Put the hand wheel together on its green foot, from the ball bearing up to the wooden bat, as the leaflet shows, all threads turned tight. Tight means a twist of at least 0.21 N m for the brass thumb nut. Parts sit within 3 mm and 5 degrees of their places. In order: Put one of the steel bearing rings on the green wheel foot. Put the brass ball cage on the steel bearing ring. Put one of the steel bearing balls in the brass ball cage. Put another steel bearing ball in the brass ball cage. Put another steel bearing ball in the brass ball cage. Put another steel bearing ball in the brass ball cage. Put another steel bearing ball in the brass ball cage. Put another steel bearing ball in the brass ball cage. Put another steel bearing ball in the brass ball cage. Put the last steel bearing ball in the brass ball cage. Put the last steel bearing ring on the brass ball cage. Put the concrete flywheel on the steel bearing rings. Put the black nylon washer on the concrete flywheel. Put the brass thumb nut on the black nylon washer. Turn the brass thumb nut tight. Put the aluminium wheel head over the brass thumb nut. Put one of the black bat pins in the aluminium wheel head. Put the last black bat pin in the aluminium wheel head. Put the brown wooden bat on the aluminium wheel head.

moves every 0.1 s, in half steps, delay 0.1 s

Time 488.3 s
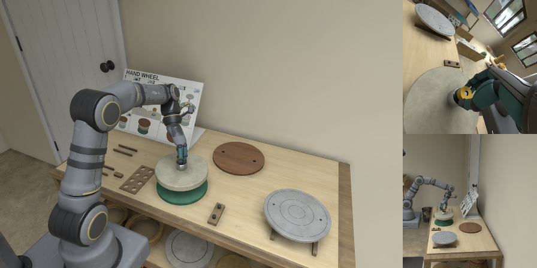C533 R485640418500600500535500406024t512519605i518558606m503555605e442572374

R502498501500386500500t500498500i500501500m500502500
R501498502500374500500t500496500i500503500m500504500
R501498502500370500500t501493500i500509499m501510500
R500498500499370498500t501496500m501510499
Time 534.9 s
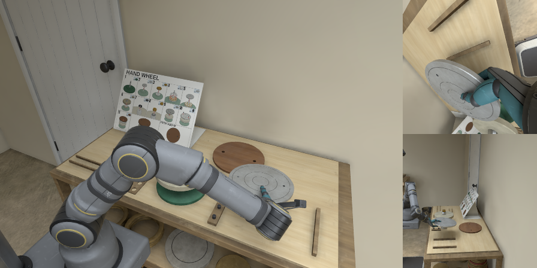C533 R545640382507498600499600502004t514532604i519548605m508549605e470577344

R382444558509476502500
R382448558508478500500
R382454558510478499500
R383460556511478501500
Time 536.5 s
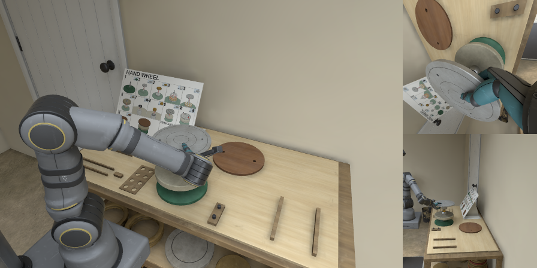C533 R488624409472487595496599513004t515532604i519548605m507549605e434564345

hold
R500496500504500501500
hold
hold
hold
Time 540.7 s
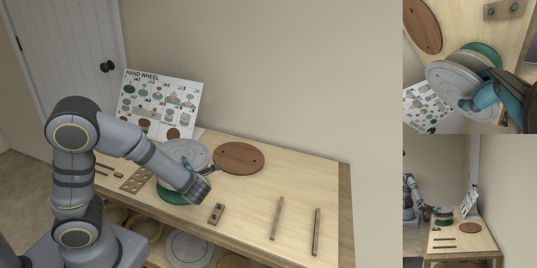C533 R488639408472489595497599511032t513518604i517566605m504559605e443565347

R513494461480500496500i501495500
R521494431477500494500i501495500
R529490410477500494500
R530486405477500492500
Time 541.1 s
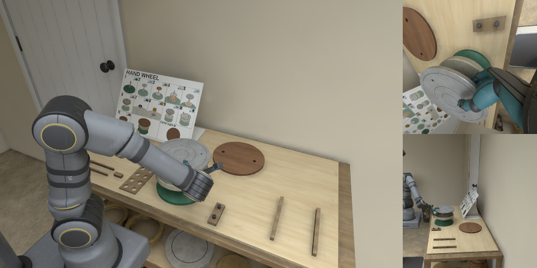C533 R490639400472502596500600498029t513518604i518561606m504559605e439564346

R526482421477500492500
R518480442477500494500
R510486470
R505492488
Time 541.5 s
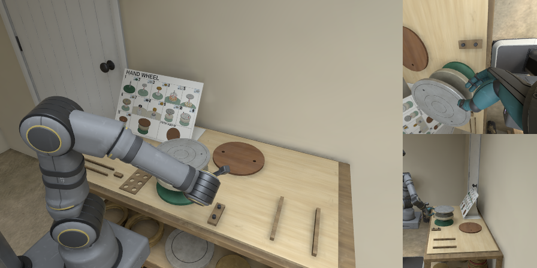C533 R494636387473516595504599485029t513518604i518560606m504559605e436564344

hold
hold
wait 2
Rt499498501i499504501m500497498
Rt499489502i498514502m500486489
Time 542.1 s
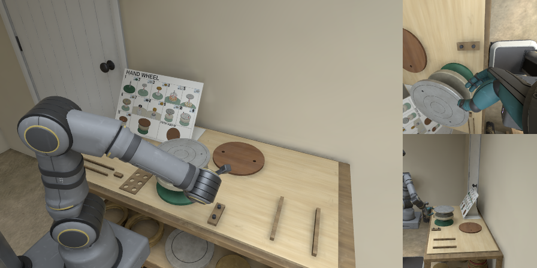C533 R495636386472517595504599484029t513518604i518560606m504559605e435564344

Rt499479501i496523500m501480475
R500500500t500476498i496523497m501482464
Rt501482497i497515496
hold
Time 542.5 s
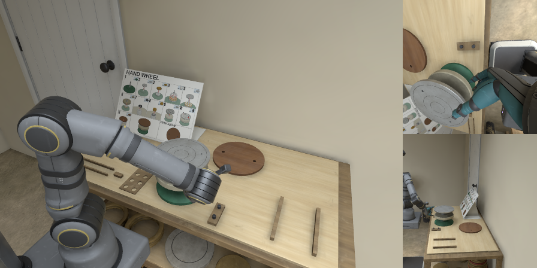C533 R495636386472517595504599484052t512496605i514585605m505537573e435564344

Rm500499495
Rm500500496
R502496501t500502501i500497501
R502478501498498499500t500508501i500492498
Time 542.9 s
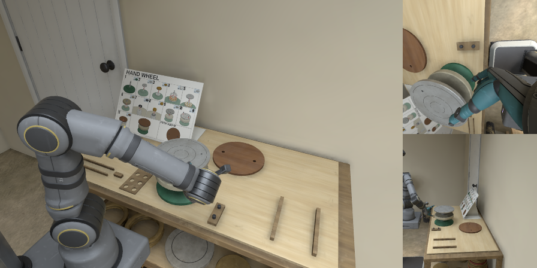C533 R494636386472517595504599484059t513489603i513587605m505536563e435564344

R505462503495494497500t500511497i500488491
R509462503490484495500t500511494i500489488
R518474503486472489500t500508494i500491489
R524492503481464487500i500490494
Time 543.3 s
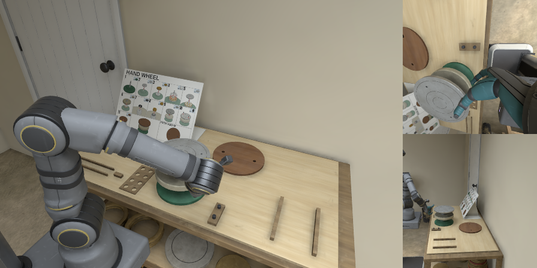C533 R495630386468521592508598480037t514504603i513572596m505536563e434564344

R528502502479462485500t496497492i501490497
R528508504479462485500i501494499
R526510505479460485500t499500488i501495500
R525512505481460485500t500507492i500496500
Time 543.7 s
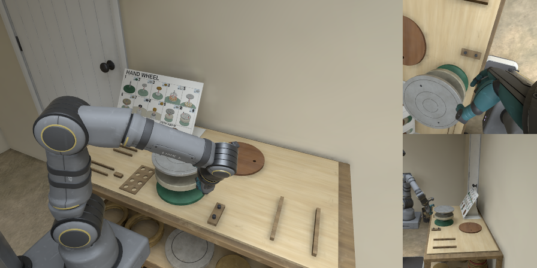C533 R499631386450535579522593472030t513506597i514561591m505536563e440564345

R525512505482460482500t501511495i500497500
R523514506484460480500t501510498
R521514506487460477500t500505499
R519516509489460476500
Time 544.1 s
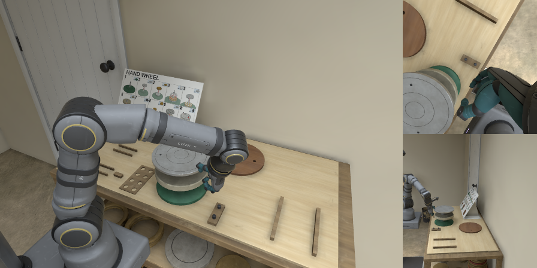C533 R503634386437549560539587469017t514517591i514558592m505536562e446566348

R519516509493462475500t500501500
R519518509496462474500i500499500
R517518507498462471500t501504499i501494498m500500499
R513518509500462471500t500502500i500499500m500501500
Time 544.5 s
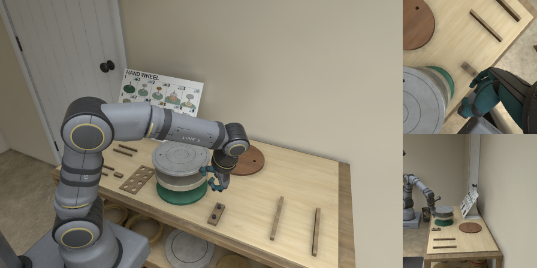C533 R506637386433562542558578477015t514519591i514557591m505536562e448566349

R513518509502462470500i500501500
R513520509504464472500m500500501
R512520507504464472500
R511520507504462472500
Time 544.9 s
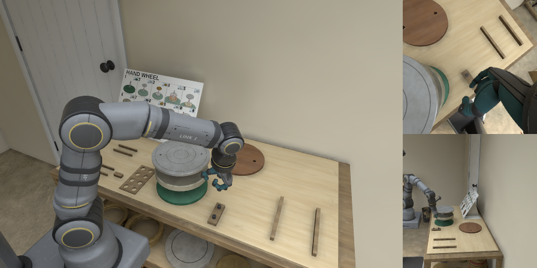C533 R509641387437573528574567493013t514521591i514557591m505537563e447566349

R511520507503462470500
R513520509503462470500
R513520509503464470500
R511520509504464472500
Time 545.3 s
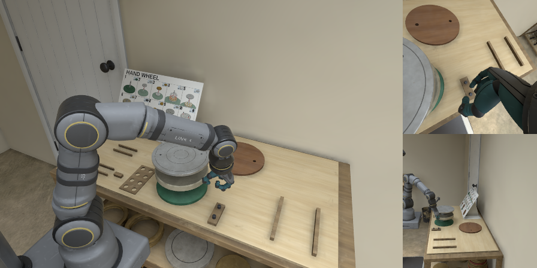C533 R511645388446583516584552513013t514521591i514557591m505536563e445566349

R511520507504462472500
R510520505504462472500
R512520505503462470500
R512520507503464470500
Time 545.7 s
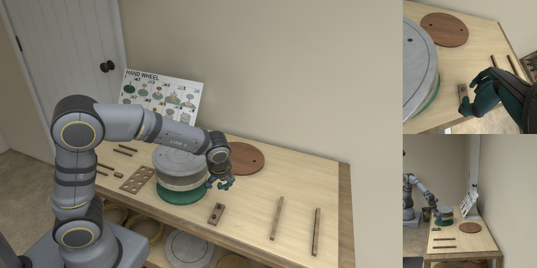C533 R513649389459591507587537534013t514521591i514557591m505536563e444565349

R511522507504464472500
R510522505502464472500
R510522505504462472500
R510520505503462470500
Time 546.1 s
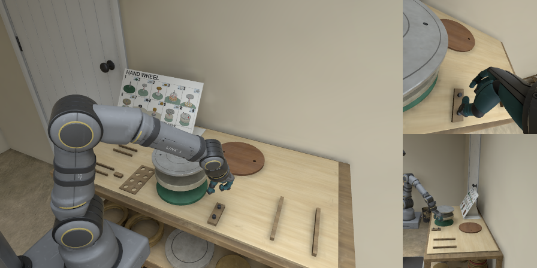C533 R516653390475597501582521554013t514521591i514557591m505536563e443565348

R510520505504462472500
R510520505502466472500
R509518503503470476500
R507514504502476480500
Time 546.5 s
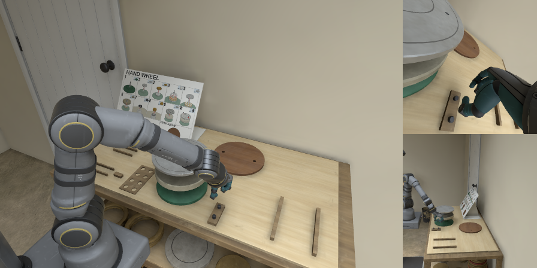C533 R518656390492600499570506571013t514521591i514557591m505536563e444565348

R507510502502482485500
hold
hold
hold
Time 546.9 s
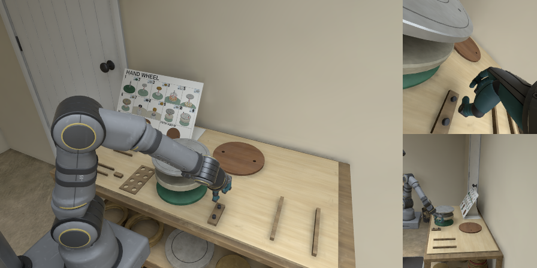C533 R519658391500600499563500578013t514521591i514557591m505536563e445565348

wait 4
R498518499500498500500
R497538497
R497558497501500502500
R499564498
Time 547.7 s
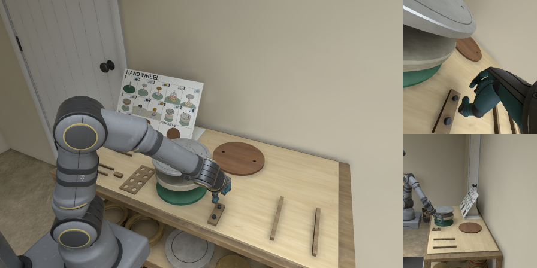C533 R519661390500600499562500578013t514521591i514557591m505536563e446566348

R499556498e544514493
R500542500
R500522500
hold
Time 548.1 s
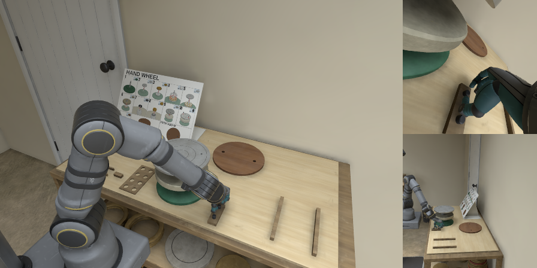C533 R519671390500600499563501578013t514521591i514557591m505536563e454568347

R500502500
hold
hold
hold
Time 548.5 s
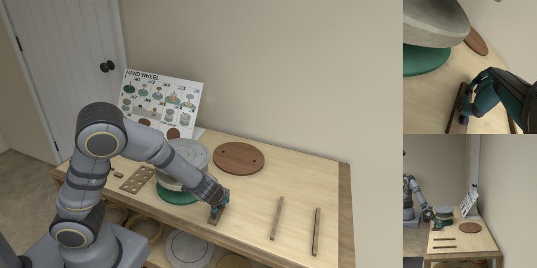C533 R518672390500600500563501578013t514521591i514557591m505536563e455568347

Rt501503500i500498500
Rt501505500i501495501
hold
Ri500495500
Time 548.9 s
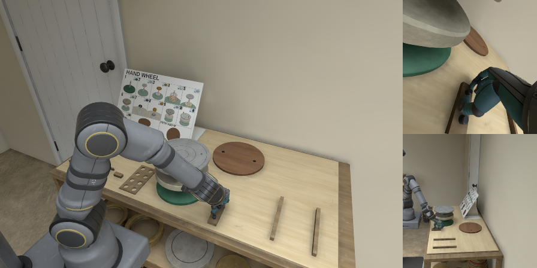C533 R518672390500600500563501578010t514523591i515556592m505536563e455568347

Rt500502500i500494500
Ri500494500
Rt500502500i501495500
Rt500499499i500499499
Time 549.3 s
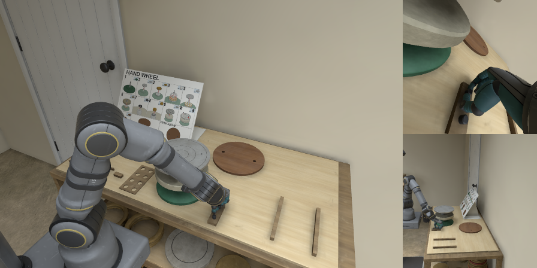C533 R518672390500600500563501578004t515526591i515549592m505536563e455568347

Rt500501499i501497498m500500499
Rt500504498i501495497m500500498
Rt501506497i501493496m500500497
hold
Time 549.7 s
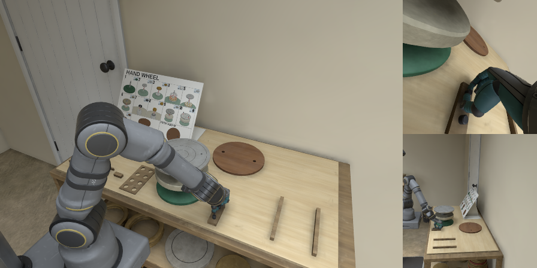C533 R518672390500600500563501578003t515527590i516548592m505536562e455568347

Rt501506498i501492497m500500497
hold
Rm500500497
Ri502492496
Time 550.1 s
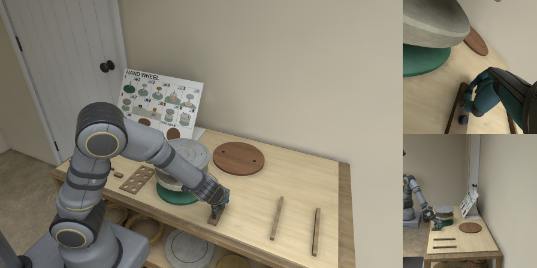C533 R519672390500600500563501578002t515528590i515548592m505536558e455568347

R500498500m500500497
R500490500
R498476501502498499500
R489454497502494499500m500501498
